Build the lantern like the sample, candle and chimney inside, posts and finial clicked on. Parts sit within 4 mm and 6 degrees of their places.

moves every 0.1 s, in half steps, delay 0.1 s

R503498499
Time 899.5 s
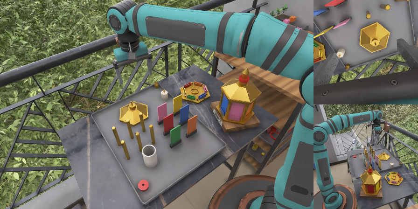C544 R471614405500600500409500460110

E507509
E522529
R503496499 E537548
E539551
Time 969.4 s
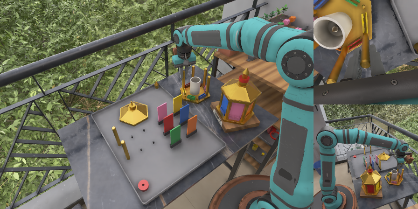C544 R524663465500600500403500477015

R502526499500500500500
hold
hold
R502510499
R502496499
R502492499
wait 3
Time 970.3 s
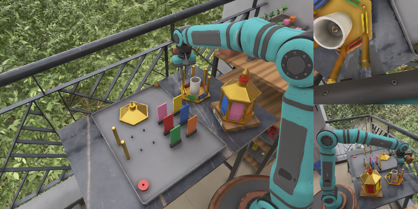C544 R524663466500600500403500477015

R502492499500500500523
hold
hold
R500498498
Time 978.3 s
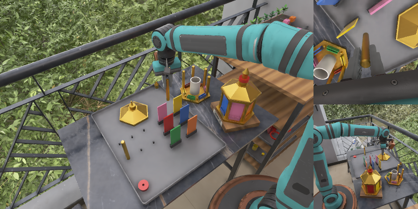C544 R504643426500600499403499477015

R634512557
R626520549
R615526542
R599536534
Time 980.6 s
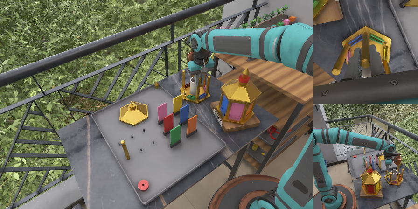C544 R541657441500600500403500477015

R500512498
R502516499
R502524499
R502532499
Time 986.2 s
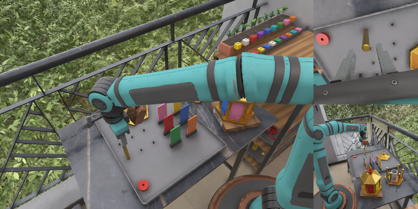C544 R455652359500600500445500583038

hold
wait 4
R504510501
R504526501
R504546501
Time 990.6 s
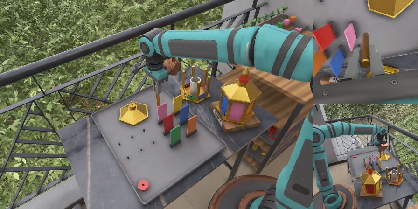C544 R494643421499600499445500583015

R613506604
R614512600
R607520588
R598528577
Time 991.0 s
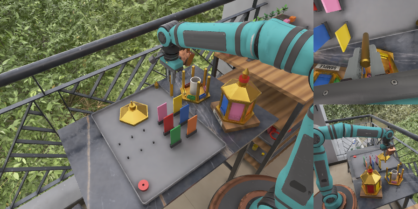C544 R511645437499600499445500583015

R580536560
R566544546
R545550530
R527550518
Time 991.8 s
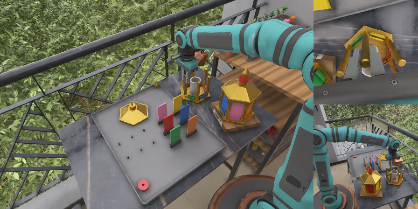C544 R526657449500600500445500583015

hold
hold
hold
R499498497
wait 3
R501496498
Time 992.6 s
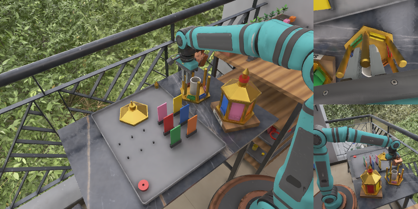C544 R526657449500600500445500583015

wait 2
R499500497
R499506497
R499512497
R501516498
R501524498
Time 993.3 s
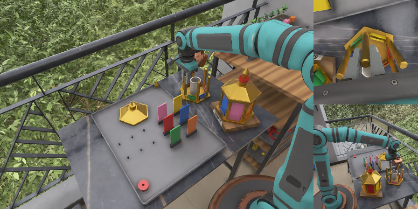C544 R526658448500600500445500583015

R501532498
R501538498
R501538498
R501528498
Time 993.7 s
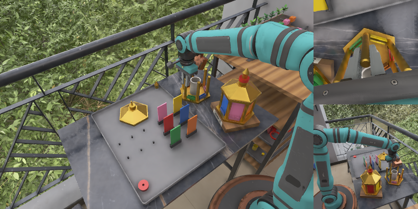C544 R526662448500600500445500583015

R501526498501500498500
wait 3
R501510498
R501494498
R501492498
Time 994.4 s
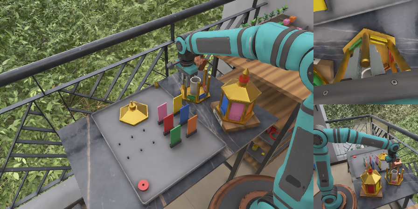C544 R526663449500600500445500583015

hold
hold
R501490498
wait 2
R501492498500500500523
hold
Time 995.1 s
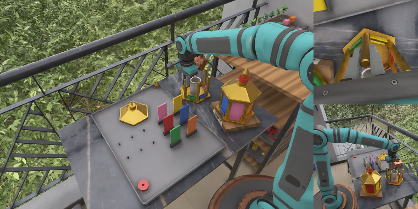C544 R526663449500600500445500583018

hold
R501498498
R501488498
R501466498
R501438498
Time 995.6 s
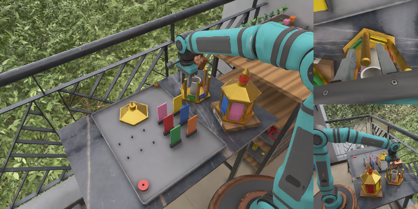C544 R526661448500600500445500583038

R502412497
R499404490
R498408477
R495426456
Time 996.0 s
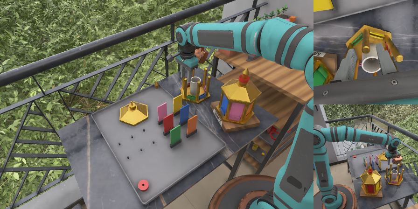C544 R526651448500600500445500583038

R493444435
R490460410500500500490
R486476387
R484490372
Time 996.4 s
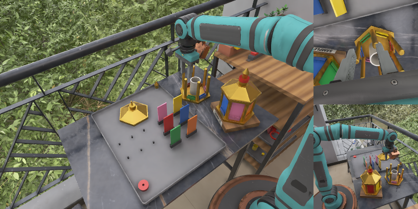C544 R524640438500600500445500583028

R482502364
R485514367
R485524377
R487536396
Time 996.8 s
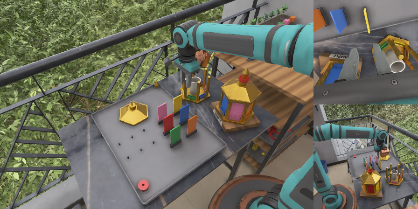C544 R521641417500600500445500583028

R490546417
R495552442
R497552465
R499544480
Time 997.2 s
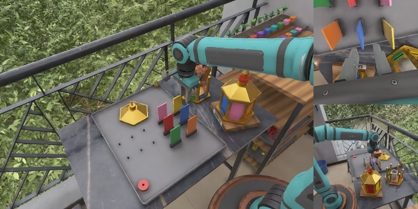C544 R520648405500600500445500583028

R501528491
hold
hold
hold
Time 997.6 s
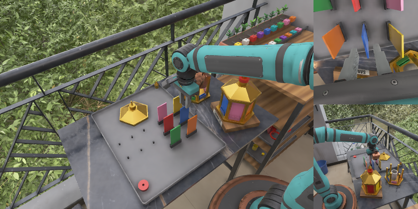C544 R520653403500600500445500583028

hold
R501522498
R500544500
R500562500
R500562500
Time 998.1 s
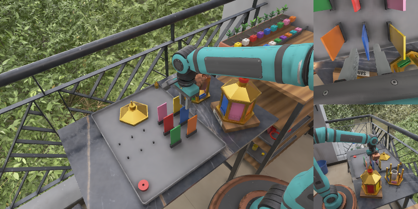C544 R520656403500600500445500583028

R501544498
R501524498
hold
R501502498502500501472
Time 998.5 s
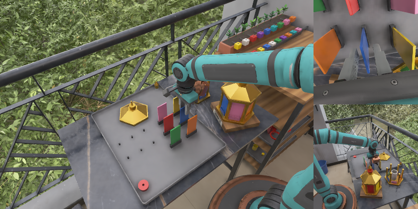C544 R519664403500600500445500583028

hold
hold
R501498498500500500500
hold
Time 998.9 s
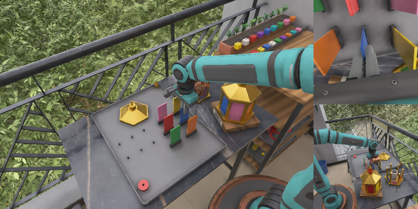C544 R519664403500600500445500583003

hold
R501478498
R503456499
R503434502
R507422507
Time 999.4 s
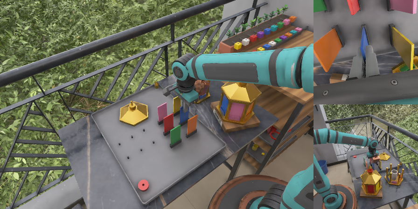C544 R519659403500600500445500583003

R517424521
R532432535
R548446558
R560458576
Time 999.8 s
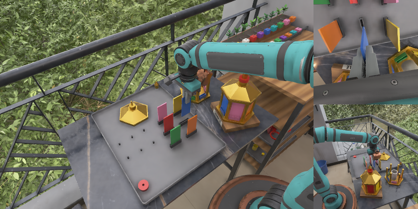C544 R523649408500600500445500583003

R572470591
R580480601
R585490607
R585500607501498498500
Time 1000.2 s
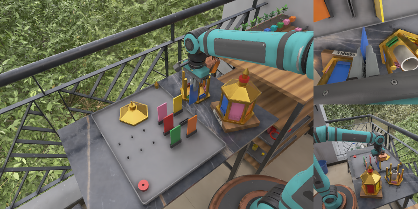C544 R535645423499600500445500583003

R581512599
R571522588
R558534571
R545542555
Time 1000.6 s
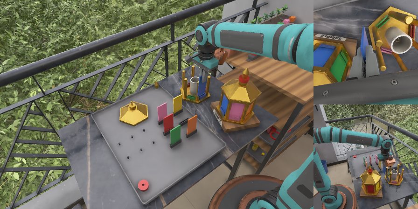C544 R545647436500600500444500583003

R530548535
R518548520
R509534508
R503518502
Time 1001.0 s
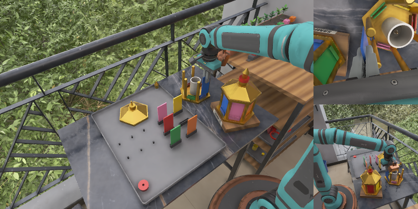C544 R550655442500600500444500583003

hold
hold
hold
R493500510
R488502518
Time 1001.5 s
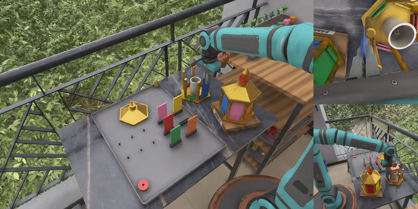C544 R550656443500600500444500583003

R487504520
R489504512
R494506506
R497512501
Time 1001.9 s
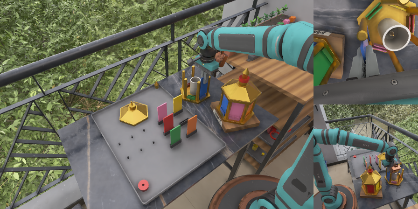C544 R548657445500600500444500583003

R500526500
R501534498
R501528498
R501516498
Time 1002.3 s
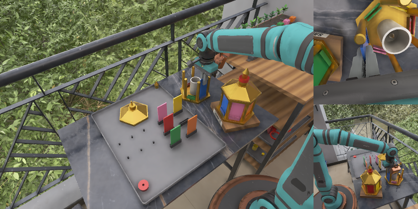C544 R548661446500600500444500583003

hold
hold
R501500498500500500525
hold
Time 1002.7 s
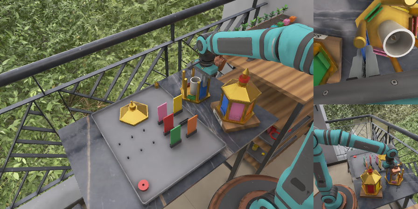C544 R548663446500600500444500583005

hold
hold
R500492500
R500474500
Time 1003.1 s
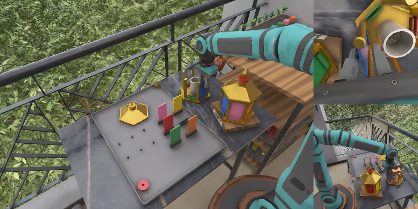C544 R548663446500600500444500583028

R501450498
R499422497
R497408493
R483410486
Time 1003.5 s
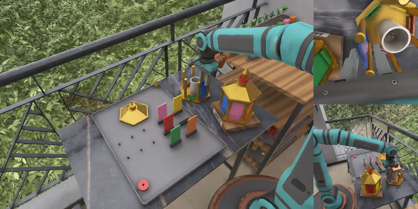C544 R548655446500600500444500583028

R466426472
R439444454
R415460436
R398472422
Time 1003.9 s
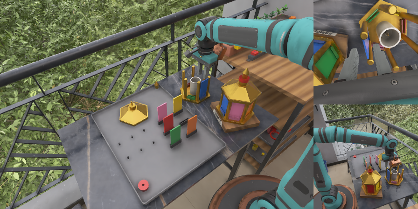C544 R542644441500600500444500583028

R390484413
R390498413
R397512421
R411528432499502502500
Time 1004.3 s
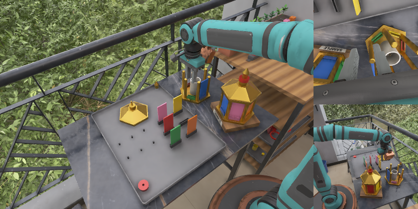C544 R527642430501600500444500583028

R430544446
R454552462
R474554478
R488538489
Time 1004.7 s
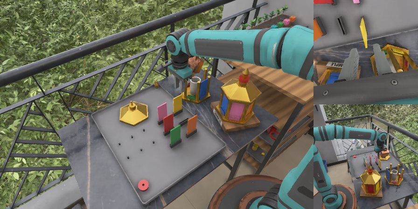C544 R514649421500600500445500583028

hold
hold
hold
hold
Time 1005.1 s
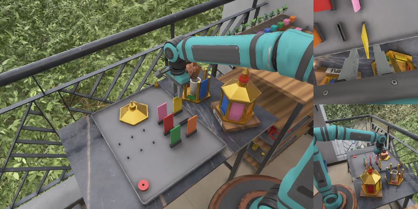C544 R513653420500600500445500583028

R503522499
R503544499
R503562499
R501562498
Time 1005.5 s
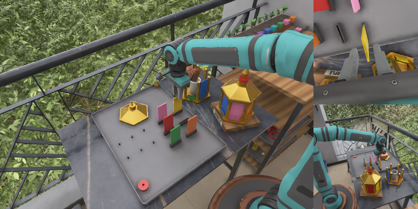C544 R513658420500600500445500583028

R501546498
hold
hold
R503500499502500501472
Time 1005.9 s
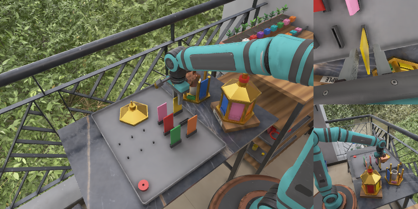C544 R513664420500600500445500583028

hold
hold
hold
hold
hold
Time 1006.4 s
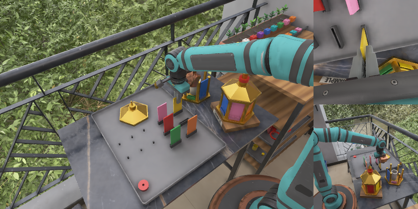C544 R513664420500600500445500583003

R501474498
R501450498
R500426500500498500500
R498418503500494500500
R493424514500484500500
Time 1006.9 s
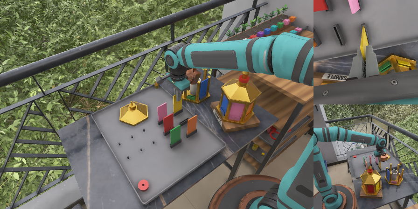C544 R513657420500600500444500583003

R487438527500472500500
R480454545500462500500
R478466559500454500500
R481476568500452500500
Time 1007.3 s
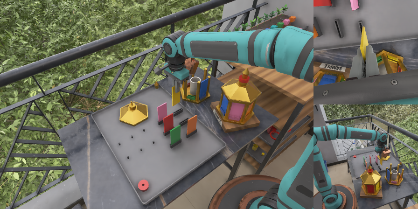C544 R511648425500600500433500574003

R487482574500450500500
R494488575501452499500
R504492573502454499500
R513496569503456501500
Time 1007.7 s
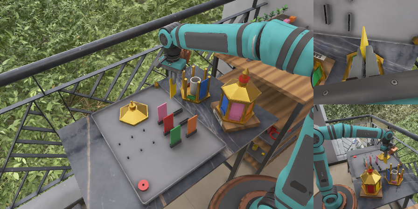C544 R508645436500600500415500553003

R522498566501456502500
R533502564501454502500
R540504561500452500500
R546512558500452500500
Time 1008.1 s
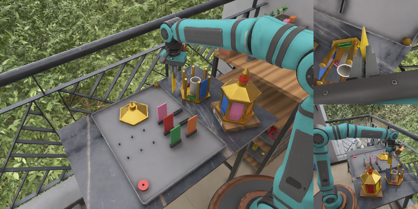C544 R512645447500600500405500531003

R548520551500454500500
R546532541502456500500
R539540530502458500500
R528546520502468500500
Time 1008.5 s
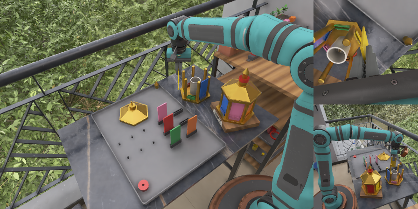C544 R519649455500600500400500506003

R516544509500478500500
R508532504500488500500
hold
hold
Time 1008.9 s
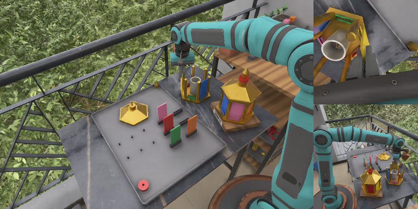C544 R521655457500600500400500494003

R502500498
hold
hold
R514500499
R524502500
